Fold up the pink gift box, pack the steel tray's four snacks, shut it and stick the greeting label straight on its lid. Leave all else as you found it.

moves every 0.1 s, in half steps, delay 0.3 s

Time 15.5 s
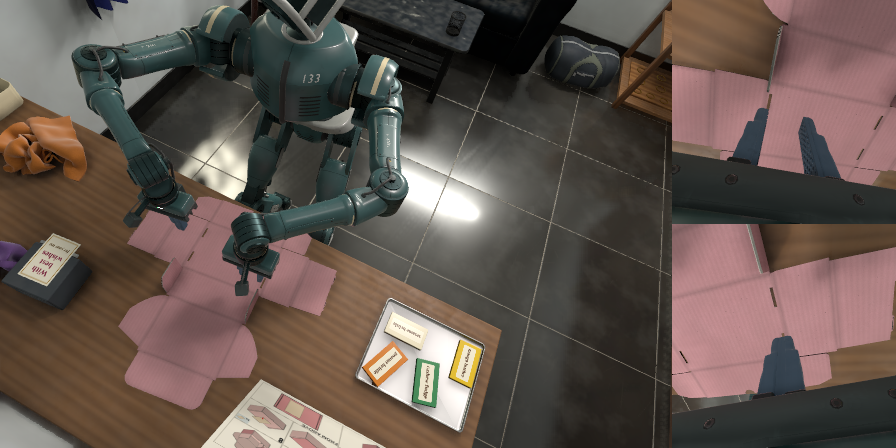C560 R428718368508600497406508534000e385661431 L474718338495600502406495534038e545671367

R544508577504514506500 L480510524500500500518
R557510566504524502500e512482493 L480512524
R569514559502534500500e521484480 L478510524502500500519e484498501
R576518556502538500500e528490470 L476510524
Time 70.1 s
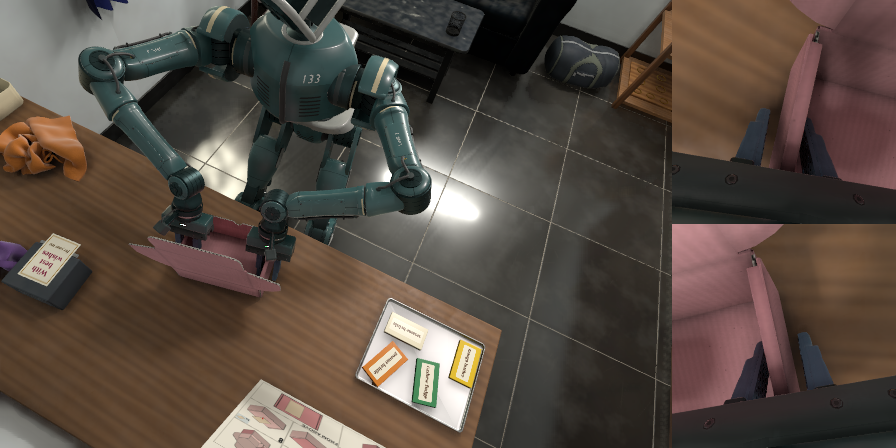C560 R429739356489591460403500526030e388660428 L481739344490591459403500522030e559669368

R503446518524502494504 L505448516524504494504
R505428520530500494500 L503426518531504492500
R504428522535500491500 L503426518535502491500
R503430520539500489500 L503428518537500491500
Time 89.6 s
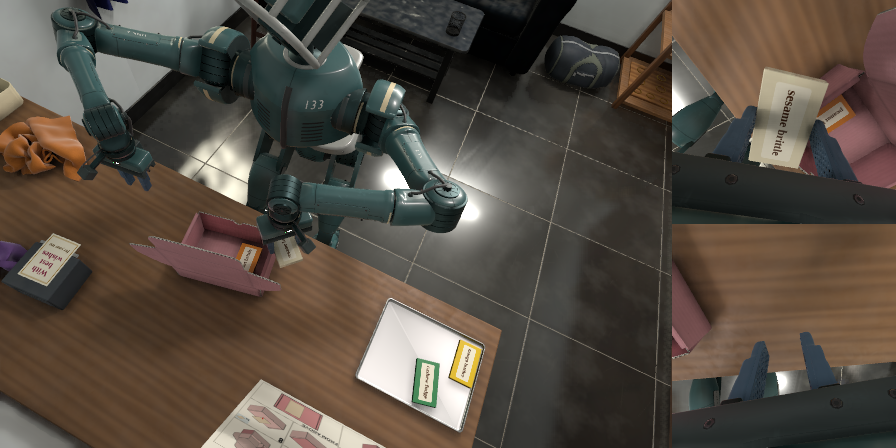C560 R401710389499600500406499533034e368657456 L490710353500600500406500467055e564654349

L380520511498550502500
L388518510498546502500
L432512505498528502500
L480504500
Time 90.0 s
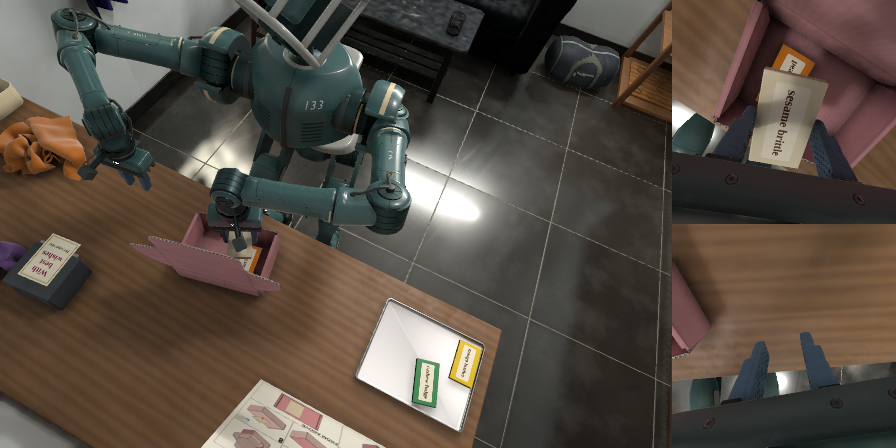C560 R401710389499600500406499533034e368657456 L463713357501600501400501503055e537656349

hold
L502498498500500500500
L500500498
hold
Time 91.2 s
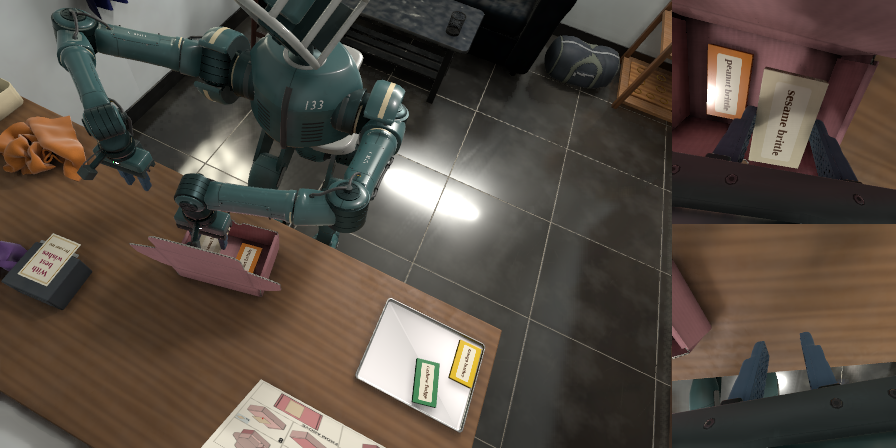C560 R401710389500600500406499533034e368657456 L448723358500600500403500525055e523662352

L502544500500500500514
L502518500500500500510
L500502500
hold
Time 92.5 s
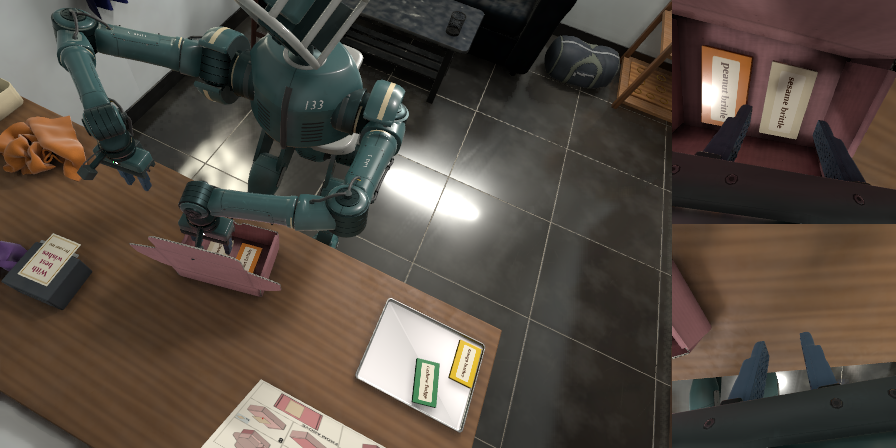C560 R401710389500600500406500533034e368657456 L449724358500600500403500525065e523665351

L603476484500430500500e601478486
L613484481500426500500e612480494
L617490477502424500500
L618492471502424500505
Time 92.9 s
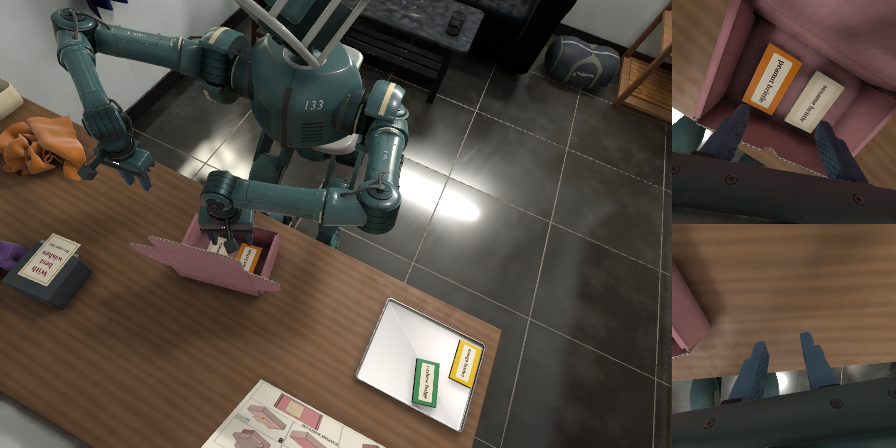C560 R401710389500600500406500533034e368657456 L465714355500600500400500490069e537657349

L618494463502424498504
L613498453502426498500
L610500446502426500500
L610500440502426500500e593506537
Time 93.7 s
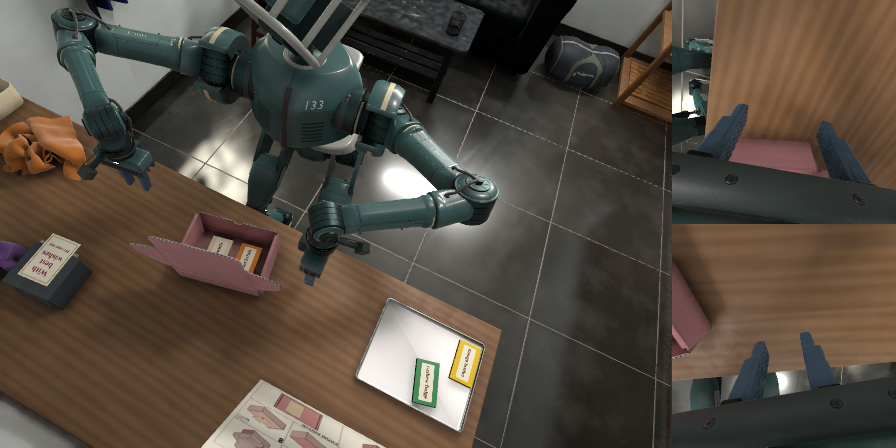C560 R401710389500600500406500533034e368657456 L515711338499600500468500405073e585656356

L601504430500428500500
L597508425500432500500
L590512419500436498500e509502507
L586516413498438498500
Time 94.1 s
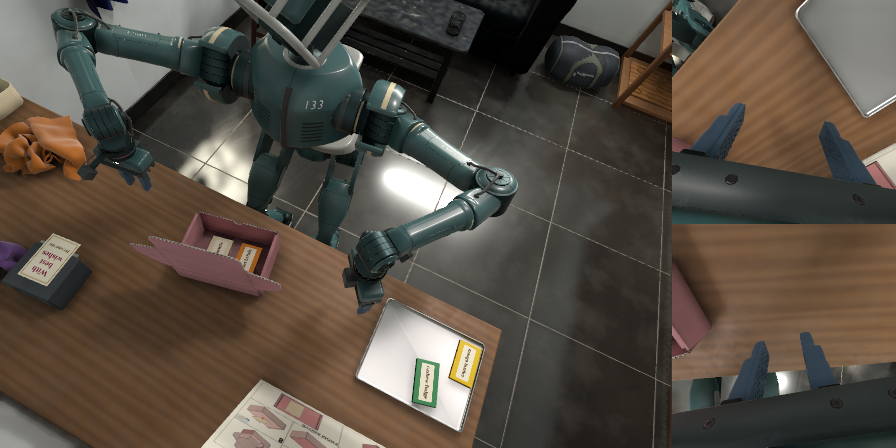C560 R401710389500600500406500533034e368657456 L538711324500600500525500403079e599660364

L581516408498438498504
L579520408500440498500
L577520410498440498503
L570516419498446498500
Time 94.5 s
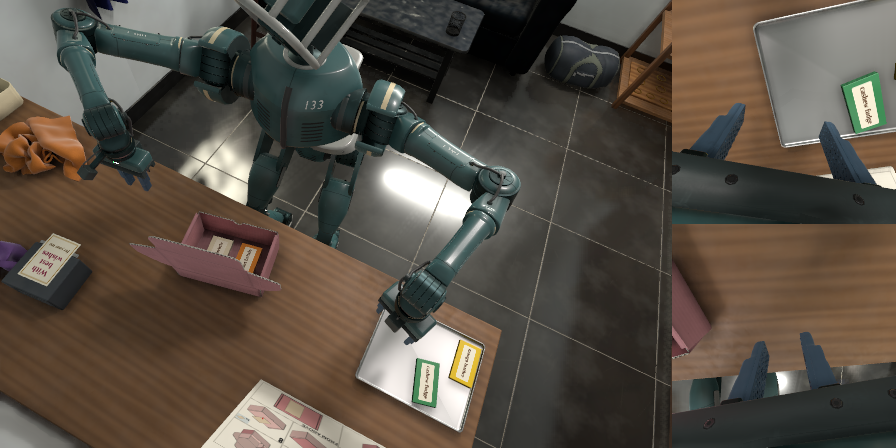C560 R401710389500600500406500533034e368657456 L557714305499600500569501427079e602662366

L561514425498452498500
L548512440498462498500
L524506468498482498500
hold
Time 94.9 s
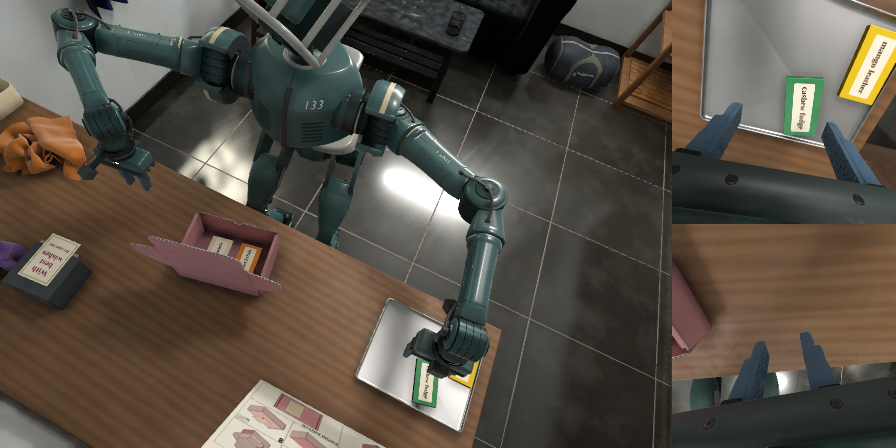C560 R401710389500600500406499533034e368657456 L574718287500600501593501464084e595664360

hold
hold
hold
L498534500500500500492
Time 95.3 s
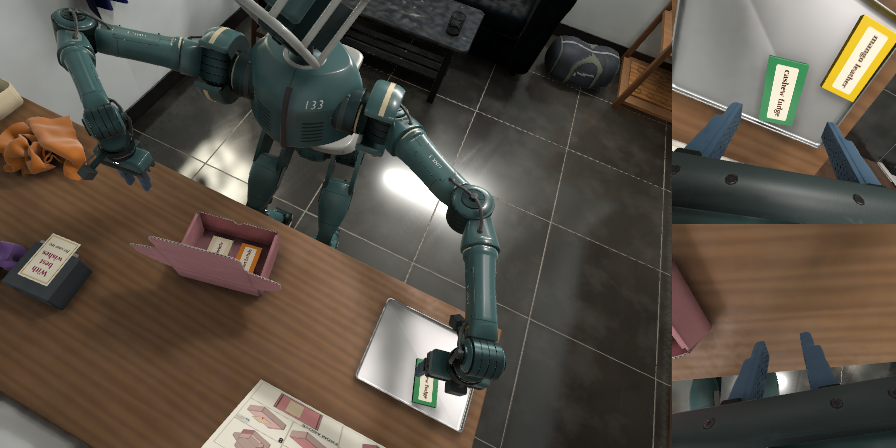C560 R401710389500600500406499533034e368657456 L579719281500600500597500476084e588665355

L496568500500498500489
L498576500
L498566502
L498556502
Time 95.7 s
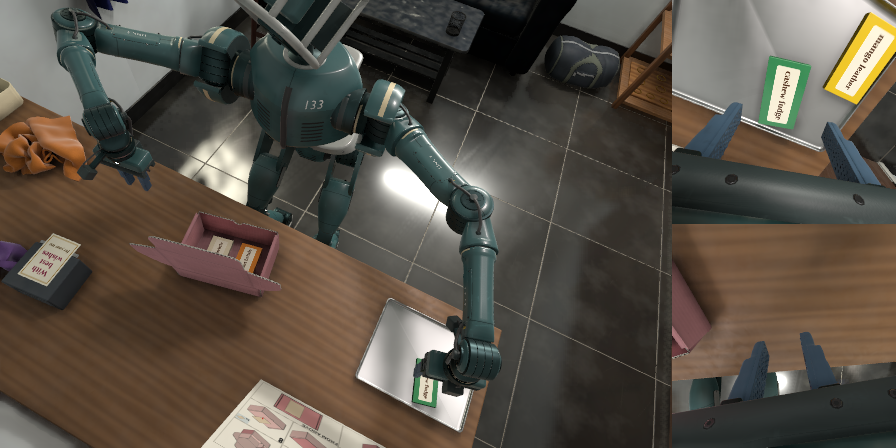C560 R400710389500600500406500533034e368657456 L579724281501600500597500476080e588666355

L500548500
L500528500
L500508500
hold
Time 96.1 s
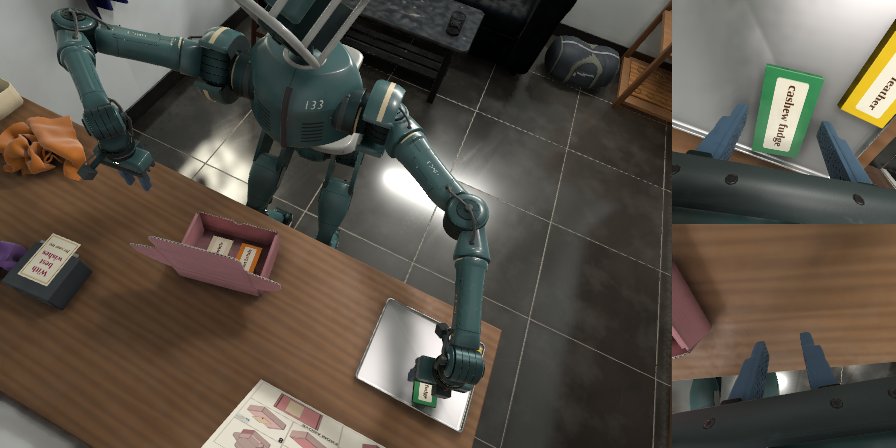C560 R401710389500600500406499533034e368657456 L578738281500600500597500477073e588673355

L500500500498500500476
L500500500
hold
hold
hold
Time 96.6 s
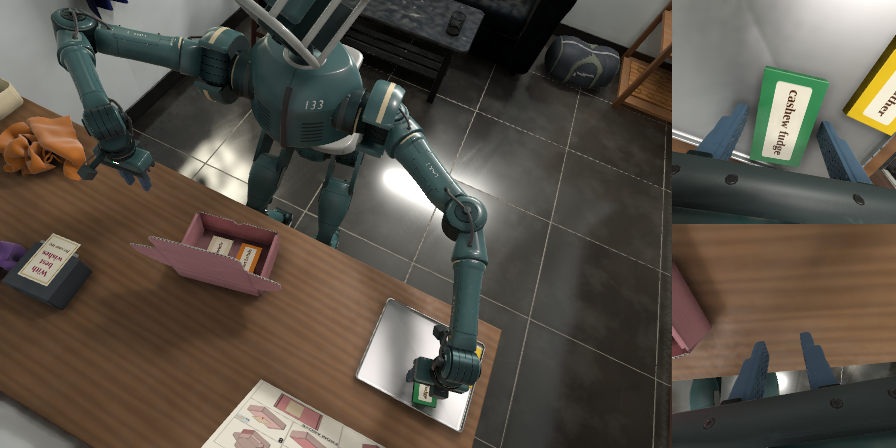C560 R401710389500600500406499533034e368657456 L578741281500600500597500477069e589674355

hold
L500498500502500500492
hold
hold
hold
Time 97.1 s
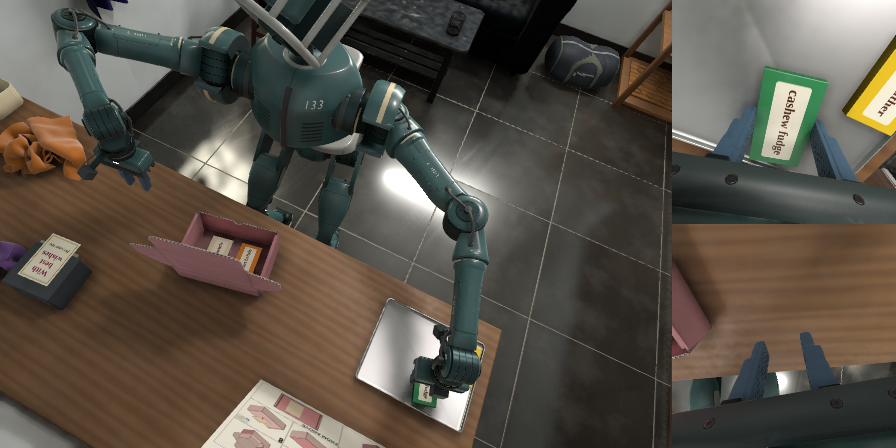C560 R401710389500600500406499533034e368657456 L578741281500600499597500477055e589674355

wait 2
L493468509500502500500
L484436521500510500500e528460520
L465426547500532500500
L445434570500554502500
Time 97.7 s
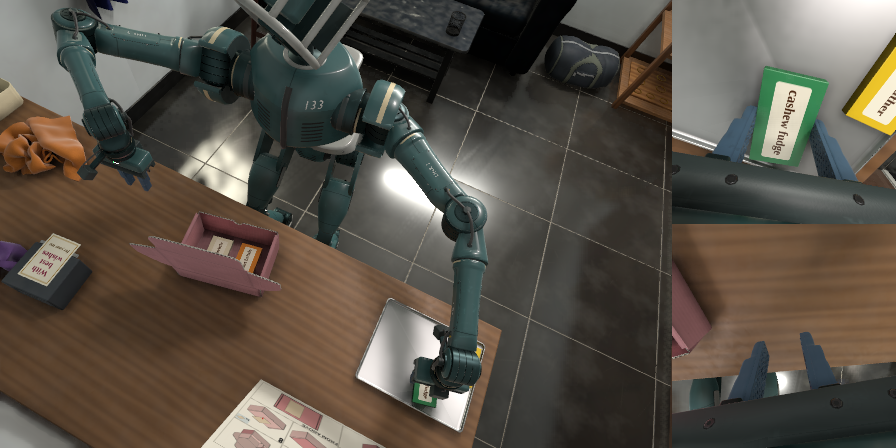C560 R401710389500600500406499533034e368657456 L578740281500600500597500477055e588674354

L434444585502564502500
L429448594502568500500
L425452594502568500500
L425456592504566500500
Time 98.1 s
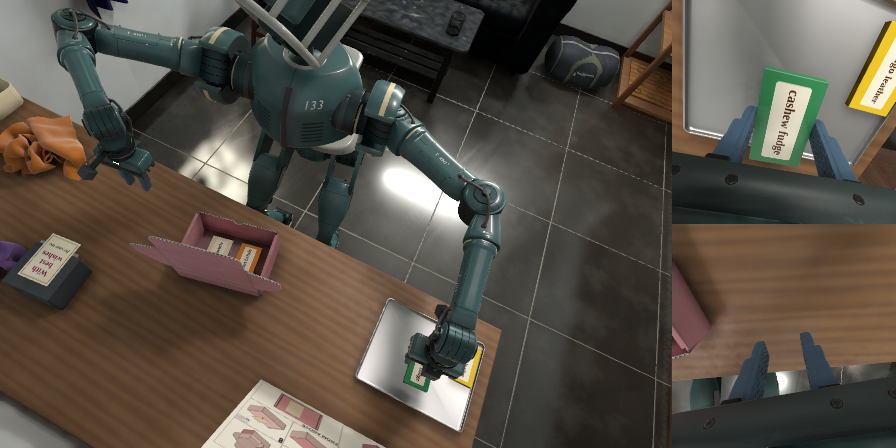C560 R401710389500600500406500533034e368657456 L571726291500600499589499455055e598666361

L420464586504568500500
L418472580502572502500e494482498
L411482575502574502500
L407490569502576500500
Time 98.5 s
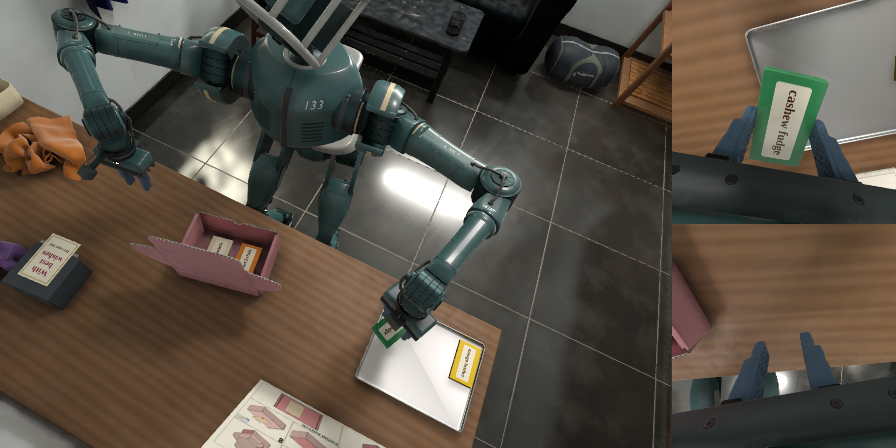C560 R401710389500600500406499533034e368657456 L555715311501600499555499417055e604664368

L405496565502578500500
L402500563502578500500
L402500561500578502500
L402500559500578502500e435480465
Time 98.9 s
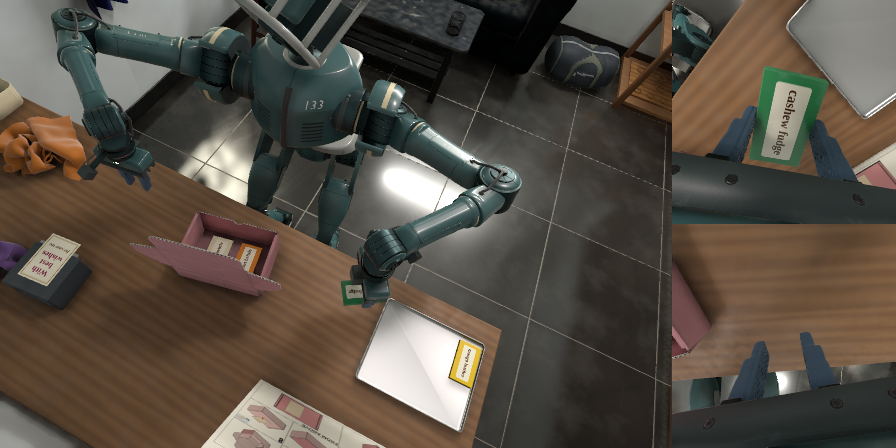C560 R401710389500600500406499533034e368657456 L536711328501600499503499400055e601660365

L404504553500576500500e423480464
L401504546500578500500e413490462
L398508536502578500500e407496465
L396510528502576500500e400496471
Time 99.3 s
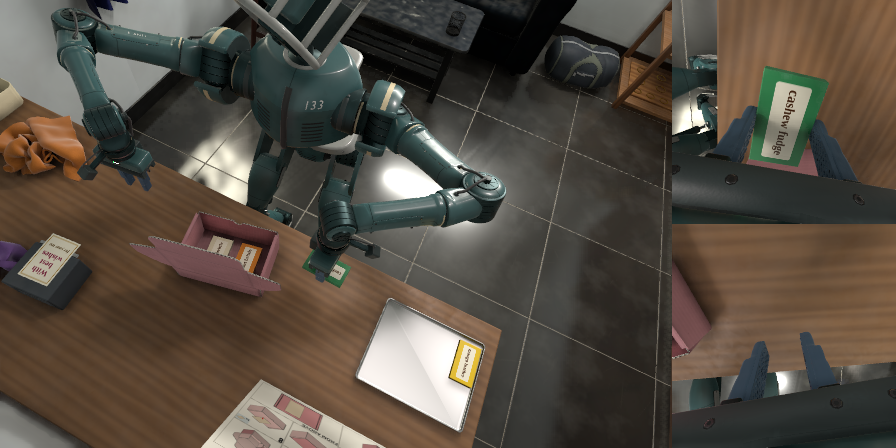C560 R401710389499600500406499533034e368657456 L515711341500600499445500416055e588657357

L395512520500576502500
L393512516498576502500
L393512512498576502500
L401514511500572500500
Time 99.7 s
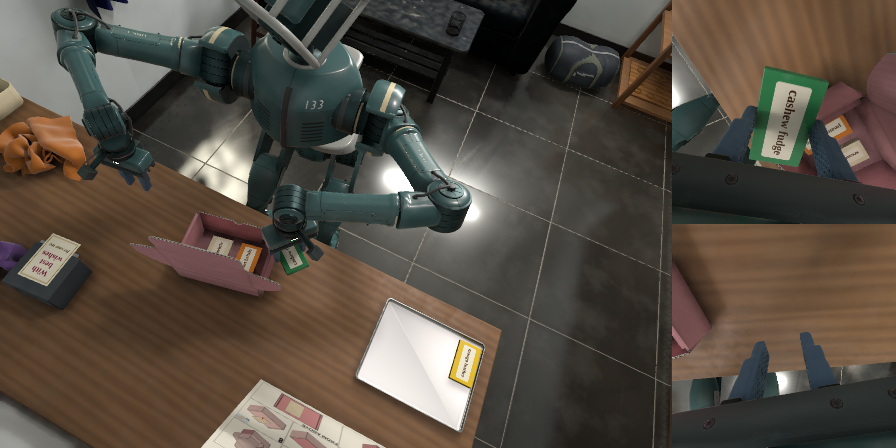C560 R401710389499600500406499533034e368657456 L493712349501600500408501462055e567655350

L440508506500544500500
L482502501
hold
hold
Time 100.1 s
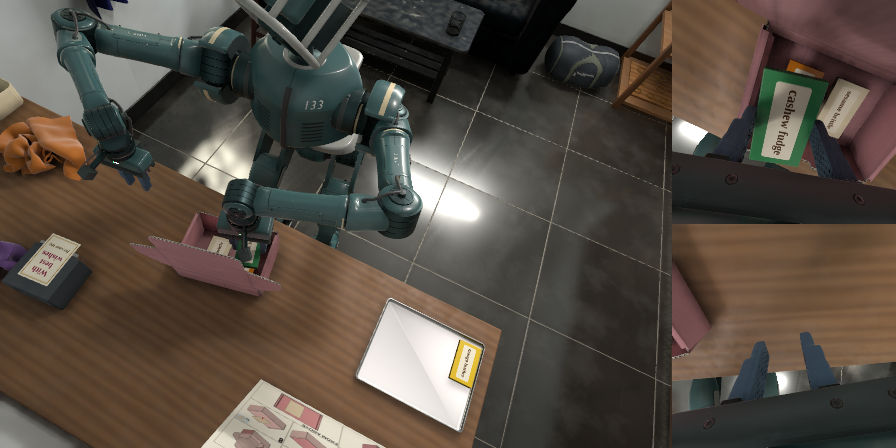C560 R401710389500600500406499533034e368657456 L470715353501600500402501519055e544658347

L500500498500500500500
hold
L500516500
L500546502
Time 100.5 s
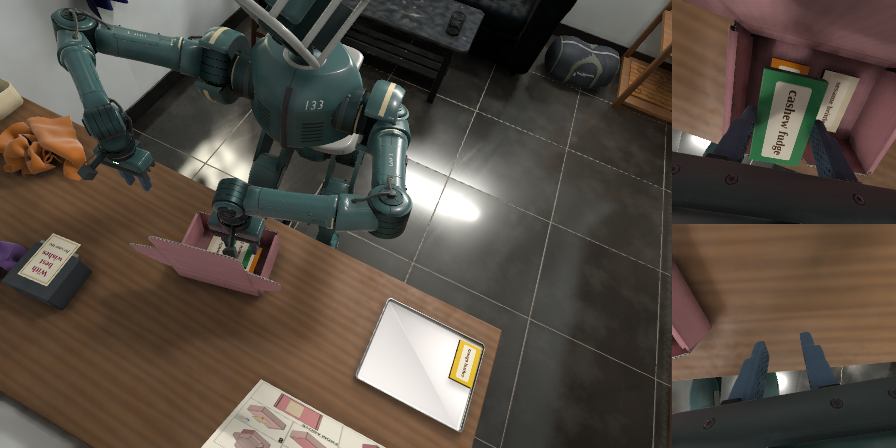C560 R401710389500600500406499533034e368657456 L467716353500600500403500525055e542659347

L502568502
L500574500
L500570500e498530496
L500558502e496520498
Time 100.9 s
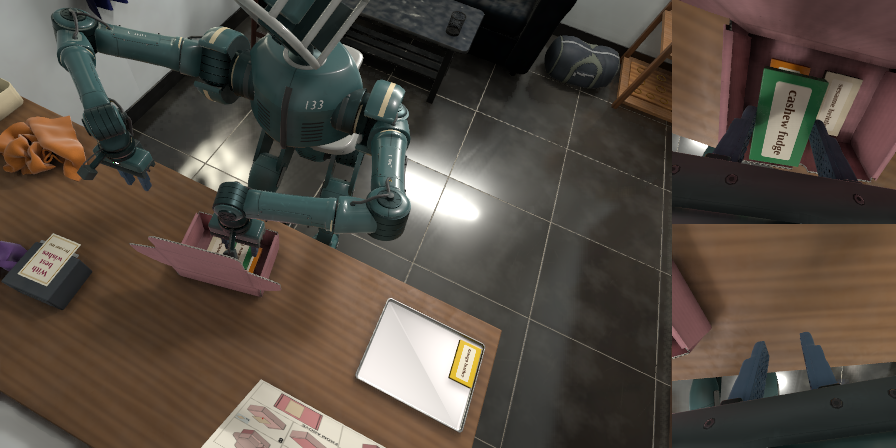C560 R401710389500600500406499533034e368657456 L467721353500600500403500525055e542661347

L502538502498500500514
L500516500498500500510
hold
hold
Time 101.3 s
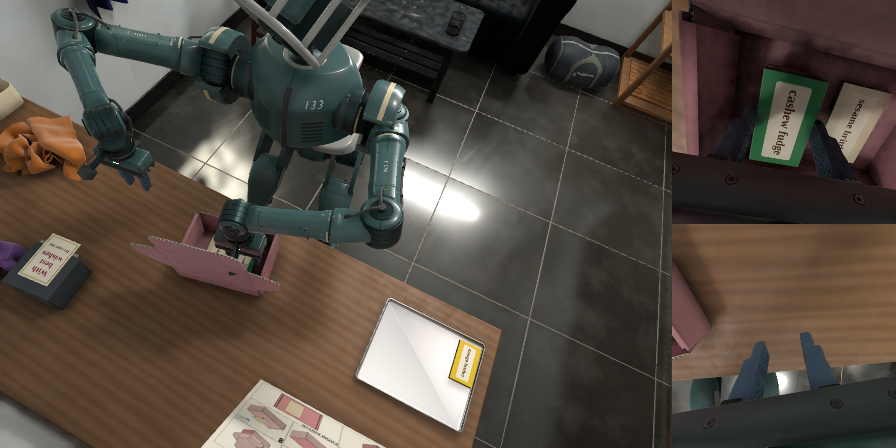C560 R401710389500600500406499533034e368657456 L467736353500600500403500525055e541668346

hold
hold
L502458500
L502416500
L510410499
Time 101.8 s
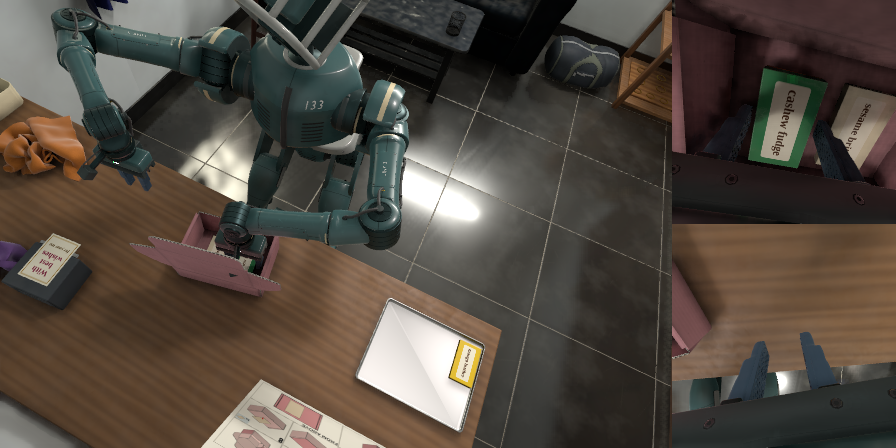C560 R401710389500600500406499533034e368657456 L467738353500600500403500525065e540669346

L522428498502496500505
L540448497502468500500
L556466498500440500500
L570484497500428500500
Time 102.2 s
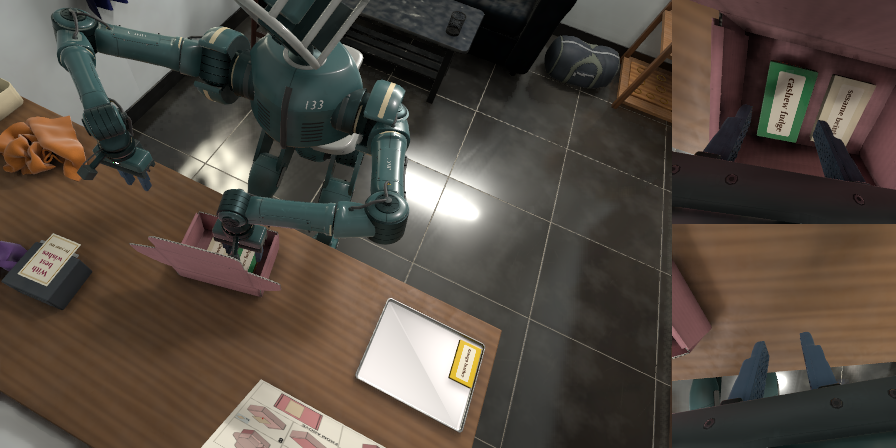C560 R401710389500600500406500533034e368657456 L468724353500600499403500525065e543662347

L582496496502424500500e581486508
L590502491502422500500e589490513
L593504487502422500500e594496519
L597506479502424500505
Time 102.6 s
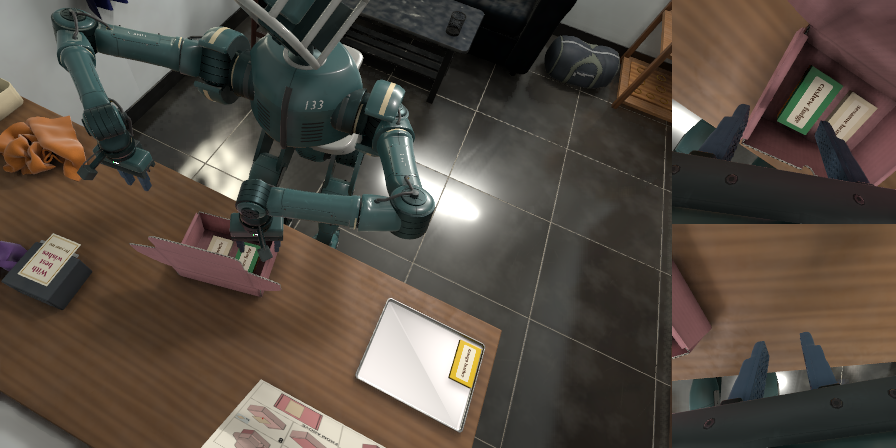C560 R401710389500600500406500533034e368657456 L480716353500600499401500487070e555657347

L602504470500426500504
L607502462500428498500
L613502453502430498500
L615504449500430500500
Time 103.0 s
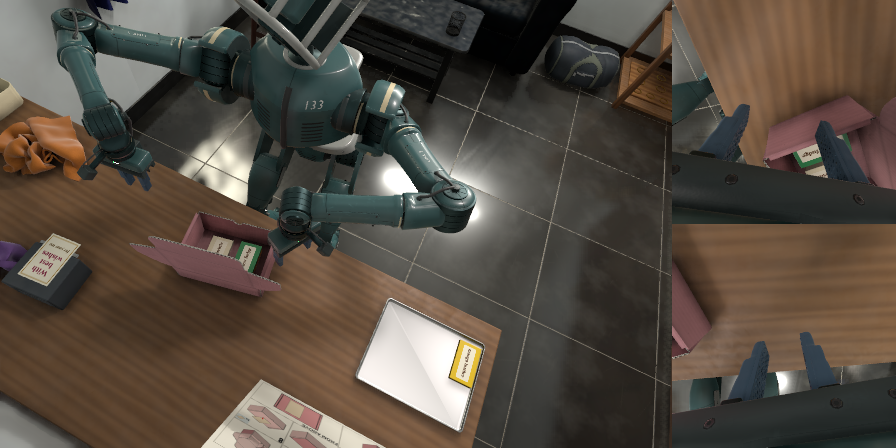C560 R401710389500600500406500533034e368657456 L503717349499600500430499428074e582657354

L614504447500430498504e578518554
L614504445500430498500e566518553
L614502441500432498503e554522548
L612504439500438500500e543522543
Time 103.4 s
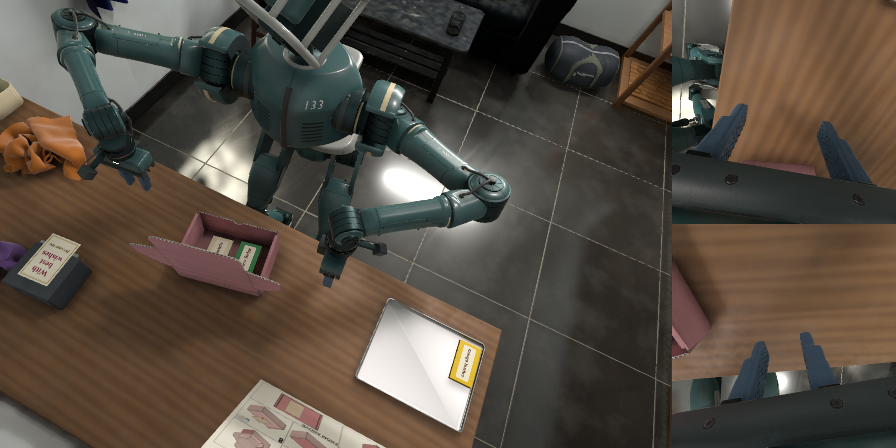C560 R401710389500600500406500533034e368657456 L525717340499600500472500404074e597661362

L607502436500446498500e530518532
L607502434500450498500e520510523
L607502430500452498503
L605502428498452498500
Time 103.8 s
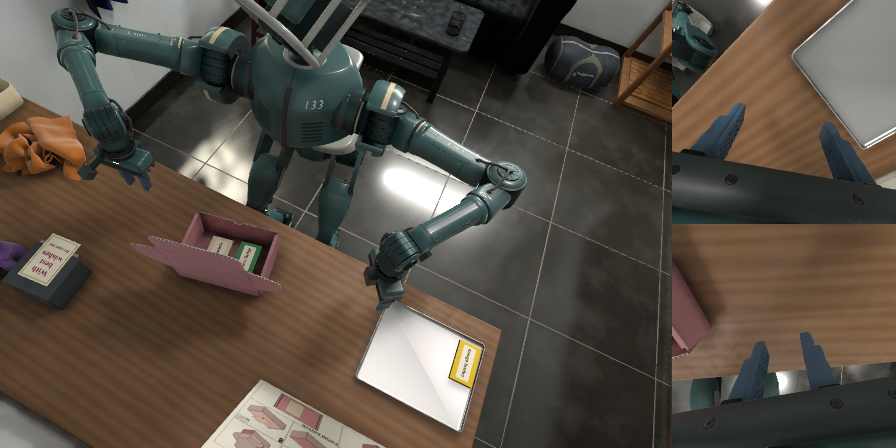C560 R401710389500600500406500533034e368657456 L550718328499600500523500403079e610666373

L603502428498450498500
L605502430498450498500
L605500428498452498500
L601500430498454498500
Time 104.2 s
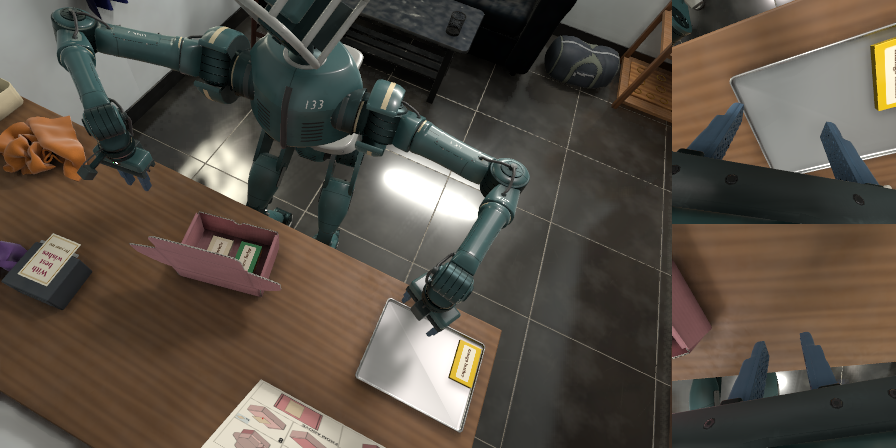C560 R401710389500600500406500533034e368657456 L574718313500600500558501419082e613668377

L593500435498456498505e459486455
L559500457498472498500
L521496480498490498500
hold
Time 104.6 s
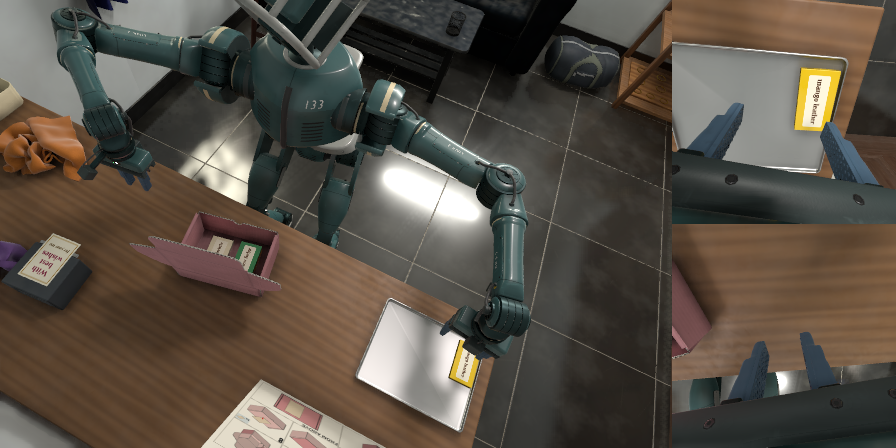C560 R401710389500600500406499533034e368657456 L597719298500600500585501447082e609668372

hold
hold
L498500498500500500503
hold
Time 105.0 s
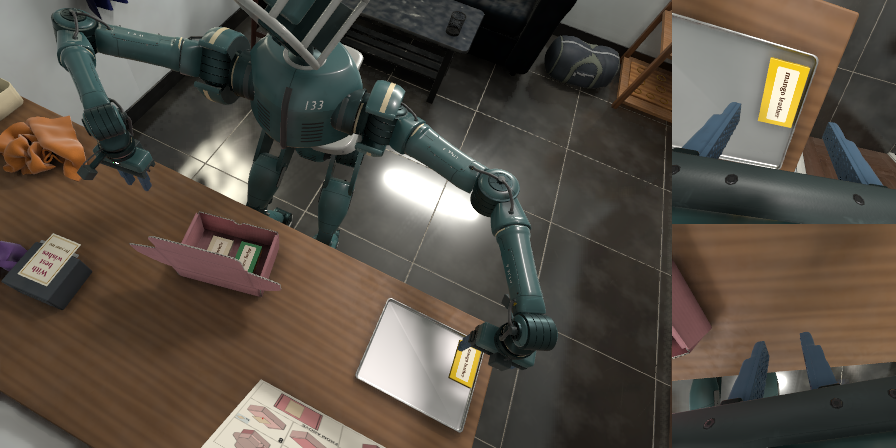C560 R401710389500600500406500533034e368657456 L605719292500600500591500458087e604666367

L500500500500502500496
hold
L500500500
L498502500
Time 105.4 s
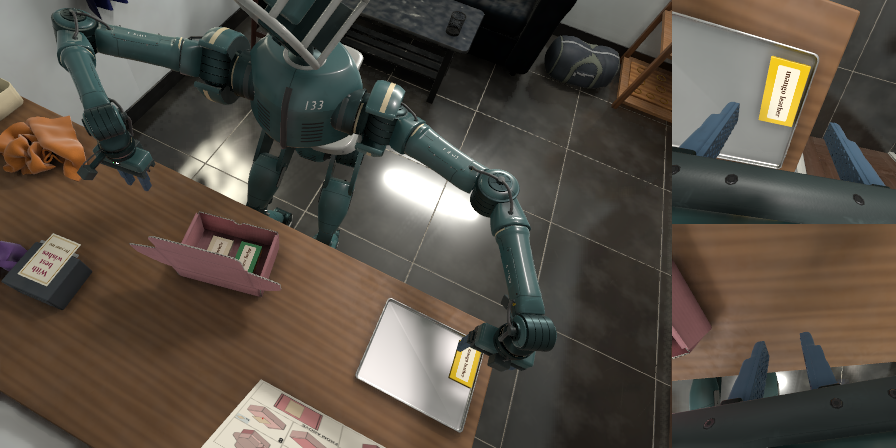C560 R401710389500600500406499533034e368657456 L605719292500600500591500458090e604666367

L494528502
L488562505500502500500
L488572505500502500505
L490566505
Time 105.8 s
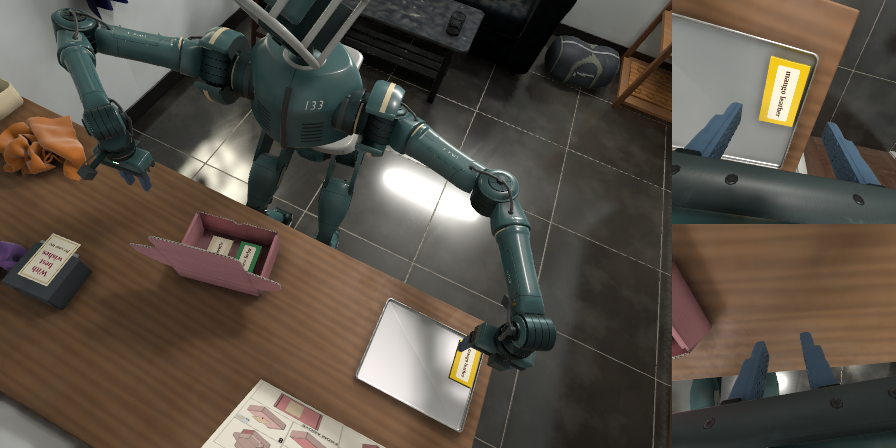C560 R401710389500600500406499533034e368657456 L605719292500600500591500457084e604666367

L492554505
L496546502500502500497
L500528500
hold
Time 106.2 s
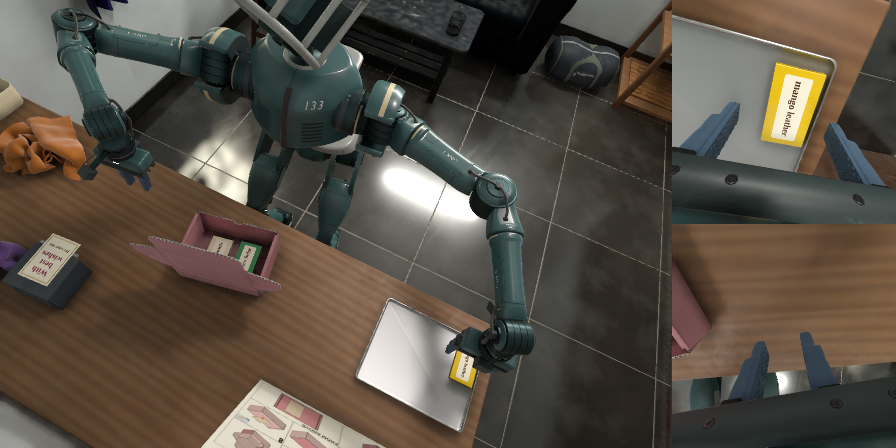C560 R401710389500600500406499533034e368657456 L602733293500600500590500457089e605671368

hold
L500500500
hold
hold
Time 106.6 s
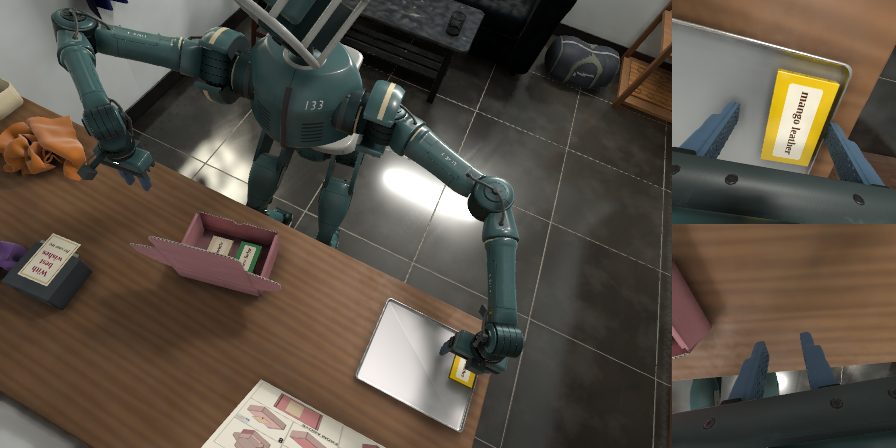C560 R401710389500600500406500533034e368657456 L602740293500600500590500456089e605673367

L500502500
L500504500
hold
hold
L500500500500500500488
L500498500500500500474
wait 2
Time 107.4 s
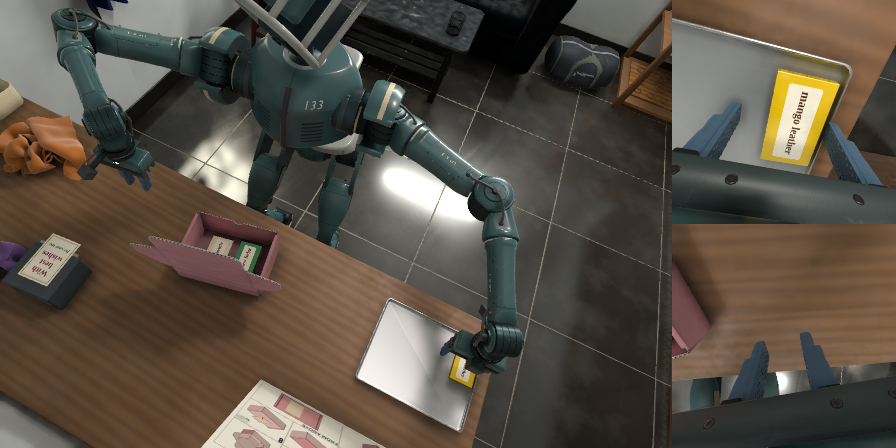C560 R401710389500600500406500533034e368657456 L602740293501600500590499456086e605673367

hold
hold
hold
hold
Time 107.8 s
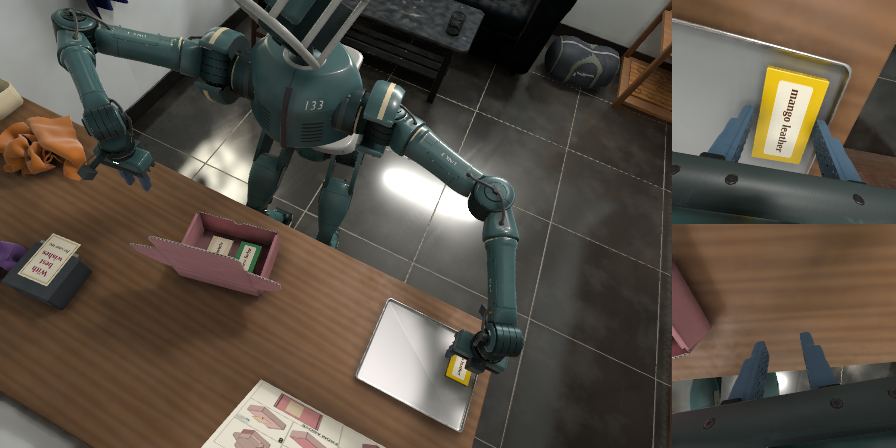C560 R401710389500600500406499533034e368657456 L602739293501600500590500456060e605672367

L500504500
L500508500500500500489
hold
L500502500
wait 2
L500502500500500500492
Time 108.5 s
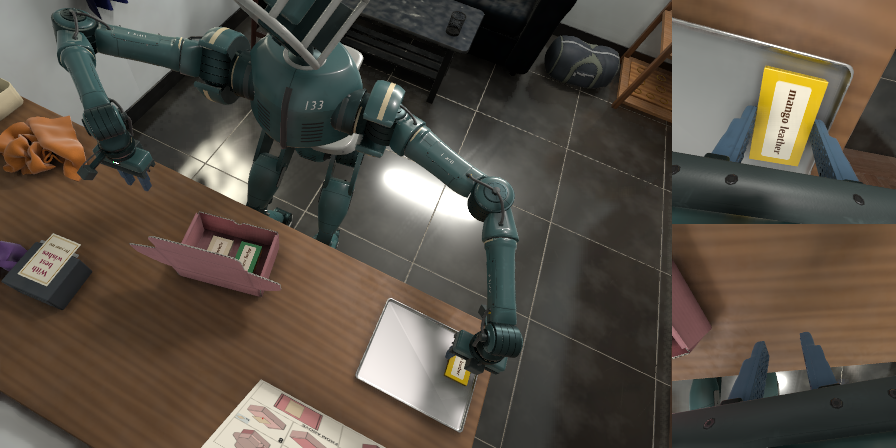C560 R401710389500600500406499533034e368657456 L602740293500600500590500456056e605673367

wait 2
L490472505
L477442514500506502500
L450434530500520502500
L423446546500536500500
L404456557500544500500
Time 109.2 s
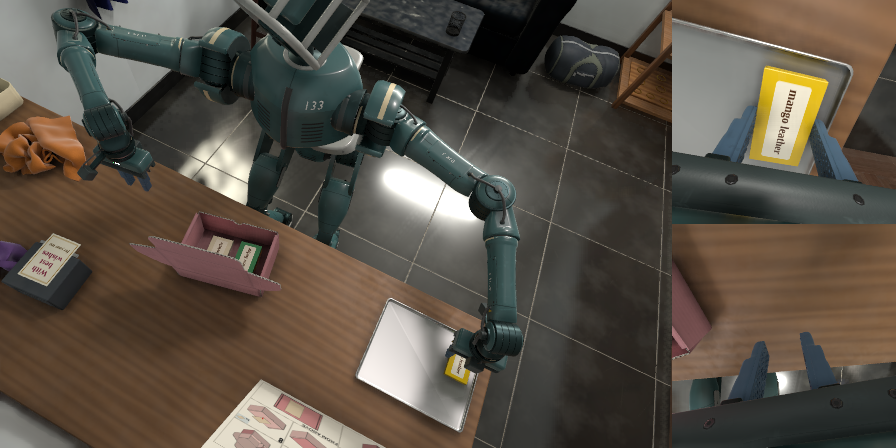C560 R401710389500600500406499533034e368657456 L600736294500600500590500456055e606672368

L397464564502544500500e513490517
L395466566502544502500e507488510
L395468566502544502500e500488502
L395470564502544502500
